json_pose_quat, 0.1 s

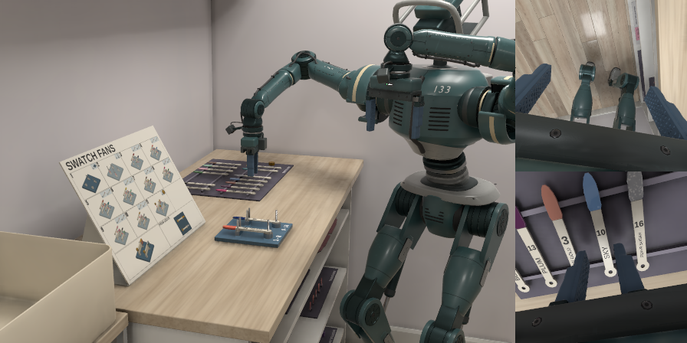R 275 -512 849, 0 0 -100, -89 -46 0, 30. L 458 122 1107, 0 0 -100, 0 -100 0, 110. Base. Camera 1706 893 1399, -69 -67 -26, -70 72 0
{"right": {"position": [0.275, -0.512, 0.849], "rotation": [0.001, -0.855, 0.519, 0.000], "gripper": 0.030}, "left": {"position": [0.458, 0.122, 1.107], "rotation": [0.000, 1.000, 0.000, 0.000], "gripper": 0.110}, "base": [0.000, 0.000, 0.000]}

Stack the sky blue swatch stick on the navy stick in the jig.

{"right": {"position": [0.272, -0.516, 0.849], "rotation": [-0.001, -0.855, 0.519, 0.001]}, "left": {"position": [0.459, 0.122, 1.107]}}
